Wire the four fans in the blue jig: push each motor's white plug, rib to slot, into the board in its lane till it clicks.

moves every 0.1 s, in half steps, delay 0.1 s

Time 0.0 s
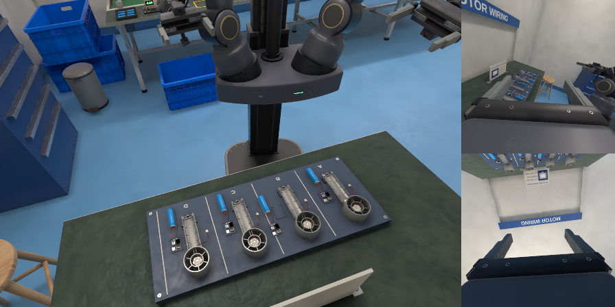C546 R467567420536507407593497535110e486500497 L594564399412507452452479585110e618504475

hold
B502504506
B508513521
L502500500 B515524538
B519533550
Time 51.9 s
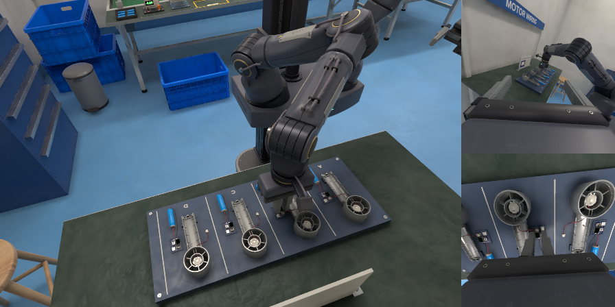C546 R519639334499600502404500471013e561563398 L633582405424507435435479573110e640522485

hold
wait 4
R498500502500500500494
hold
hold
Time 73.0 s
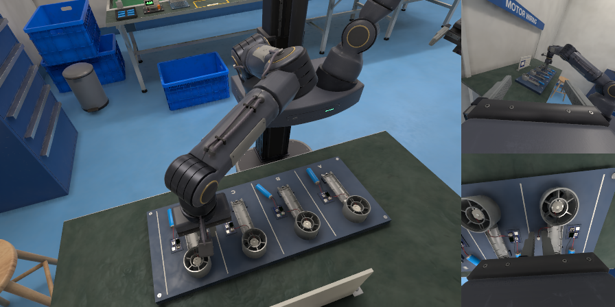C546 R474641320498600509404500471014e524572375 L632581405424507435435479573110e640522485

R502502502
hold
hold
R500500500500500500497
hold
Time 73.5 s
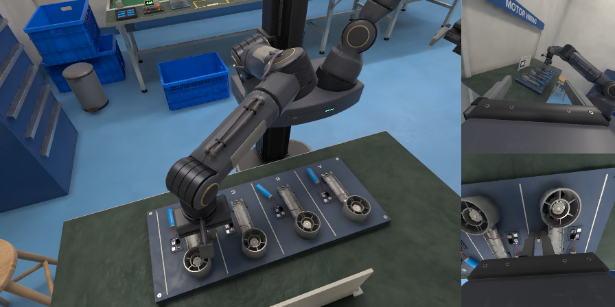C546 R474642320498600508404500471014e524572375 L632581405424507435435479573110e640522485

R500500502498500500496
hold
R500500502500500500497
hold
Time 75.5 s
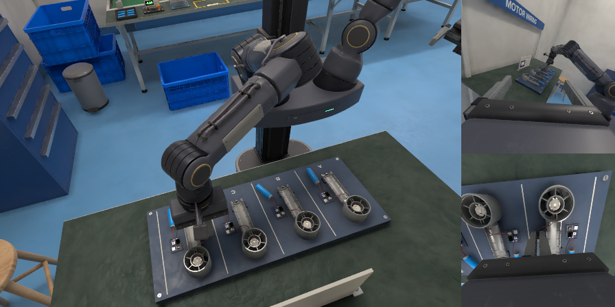C546 R473639321503599489404500471006e526562380 L632581406424507435435479573110e640522485

R484492503465500489500e485458519
R484492503465500489500e474456520
R484492503463500487500e466460519
R486492503465500487500
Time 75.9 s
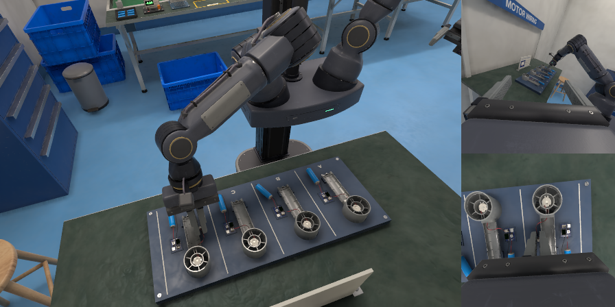C546 R470638321510593465404500471006e523554384 L632582405424507435435479573110e640522485

R484494501465500489500
R484496499465500489500
R482496499465500489500
R480496496465500489500e450500498
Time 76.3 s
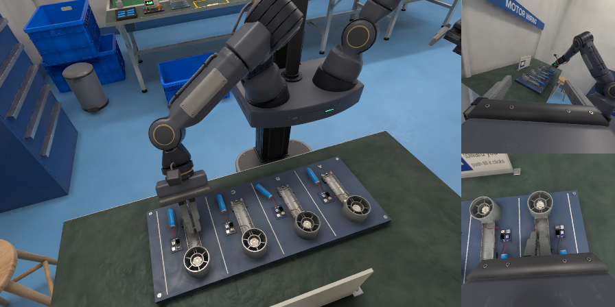C546 R467637321518579441404500471006e513548387 L632581406424507435435479573110e640522485

R473496486465500489500e447516488
R466496475469500490500e445528482
R471496466481500492500
R481498462492500497500
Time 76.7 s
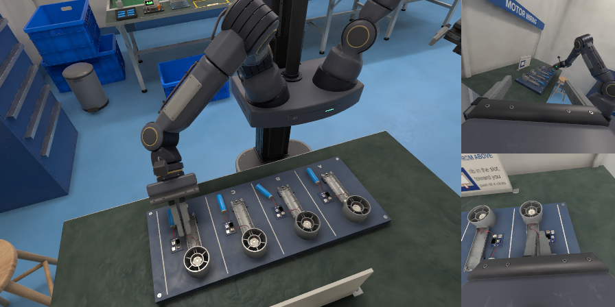C546 R461637318523560424404500471006e502550385 L632581405424507435435479573110e640522485

R492498469496500500500
R500500480496500500500
R501500490496500500500
R500500494
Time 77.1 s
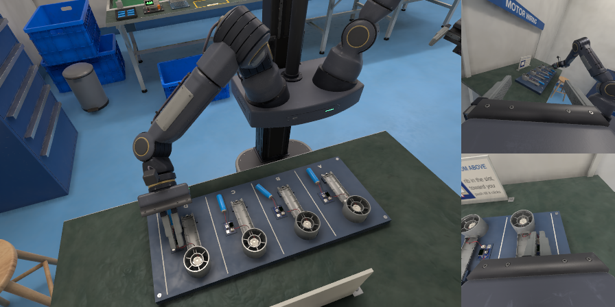C546 R459637310524556421404500471006e499554383 L632581405424507435435479573110e640522485

hold
R500500502
hold
hold
hold
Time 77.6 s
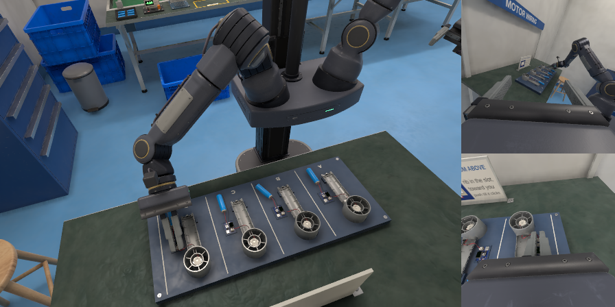C546 R459637310524555420404500471006e499555383 L632581405424507435435479573110e640522485

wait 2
R502504500
R502510498
R500508500
R500502504
hold
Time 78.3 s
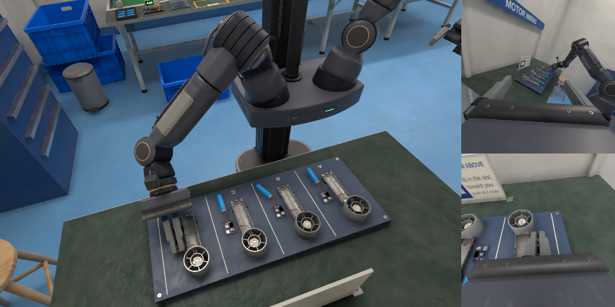C546 R459639309524555420404500471006e498556382 L632581405424507435435479573110e640522485

R500498506502500500500
R500500506510500501500
R500498504516500505500
R500498504519500508500
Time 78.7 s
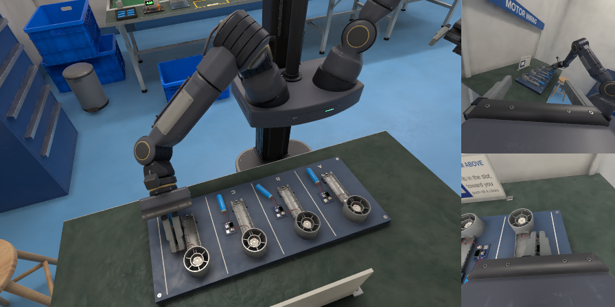C546 R459639310524558422404500471006e499555382 L632581405424507435435479573110e640522485

R500498502523500508500
R500498500521500508500
R500496498520500506500
R500492500524500496500e509514491
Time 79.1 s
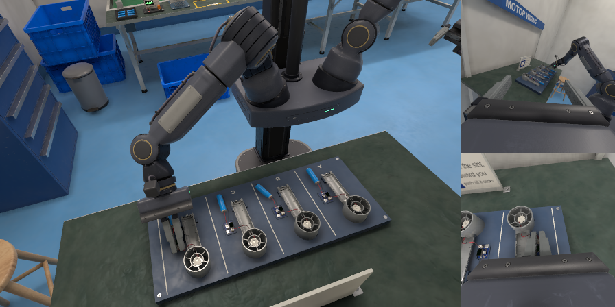C546 R459639310521571433404500471006e503554382 L632581405424507435435479573110e640522485

R498490504529498486500e491524487
R495494508526498480500e473526488
R495498510520500479500
R497498508509500487500
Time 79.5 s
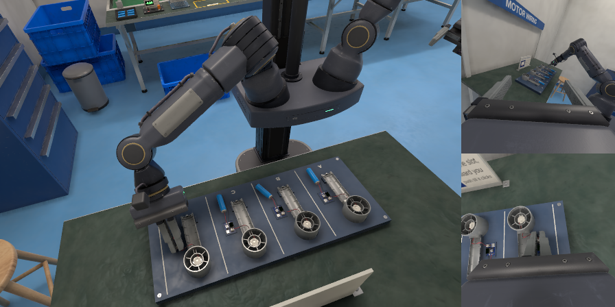C546 R458638311528581448405514471006e502558380 L632582405424507435435479573110e640522485

hold
R500496504
hold
hold
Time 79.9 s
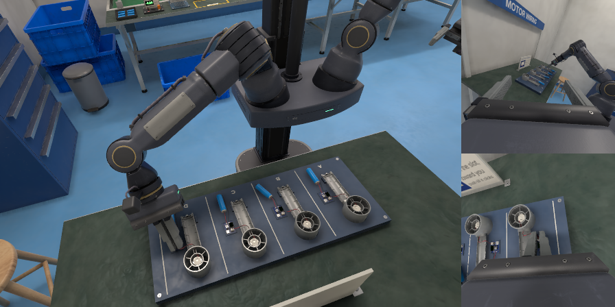C546 R458638312532581451406520472006e499560380 L632581405424507435435479573110e640522485

hold
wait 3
R500500502488502495507
R498500502477506492500
R496500504471508490500
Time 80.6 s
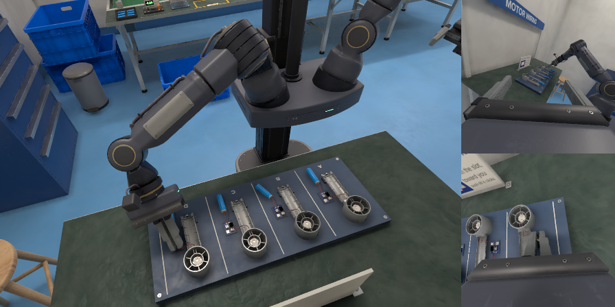C546 R458638312534577446406521471006e498559380 L632582405424507435435479573110e640522485

R500500504473506490500
R500500504484502495500
R500502502
hold
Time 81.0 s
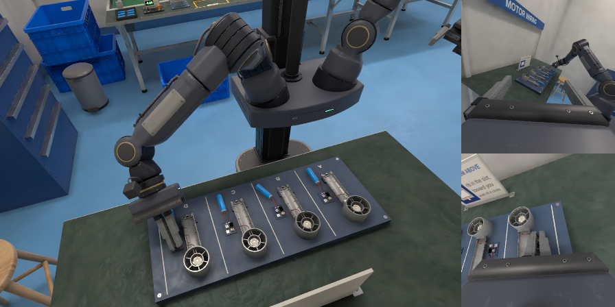C546 R457638312535566434407521471006e494557382 L632581405424507435435479573110e640522485

R500500500
R498500498
R498500498498500500500
R498500502490502503500
